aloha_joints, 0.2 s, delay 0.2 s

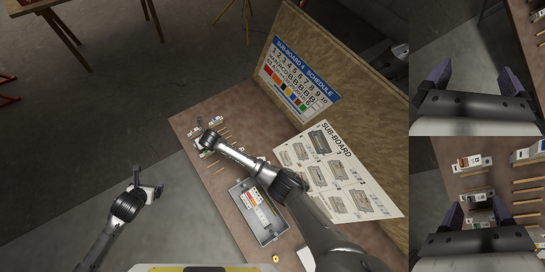R joints 32 12 -65 79 23 -66 29, 497 10 102, 32 19 -93, 50 -87 0, 60. L joints -29 27 -16 135 5 -74 23, 264 233 174, 42 -6 -90, -13 -99 0, 94. Torso joints 647. Base. Head 0 69. Camera 216 0 890, 36 0 -93, 0 -100 0
[-0.506, 0.477, -0.272, 2.349, 0.095, -1.297, 0.399, 1.00, 0.558, 0.202, -1.129, 1.379, 0.404, -1.144, 0.510, 0.64, 0.647, 0.000, 0.000, 0.000, 0.001, 1.202]

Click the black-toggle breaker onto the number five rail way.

[-0.506, 0.477, -0.272, 2.349, 0.095, -1.296, 0.399, 1.00, 0.537, 0.162, -1.138, 1.242, 0.384, -1.034, 0.484, 0.64, 0.647, 0.000, 0.000, 0.000, 0.001, 1.202]
